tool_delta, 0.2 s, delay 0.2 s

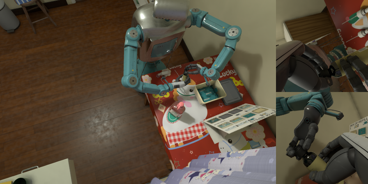R 400 1205 624, 56 22 80, 80 -38 -45, 29, tips 17 24 125, 20 68 126, 4 68 125. L 402 1159 649, -82 56 10, -31 -29 -91, 18, tips 15 -29 124, 21 -63 125, 4 -62 126. Base. Camera 2061, 3 93 38, 100 -3 0

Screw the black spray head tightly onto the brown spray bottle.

R501501500523500500485t501521494i500484496m500495499 L501502500529501509485t502485495i500509497m500507497 B500500500
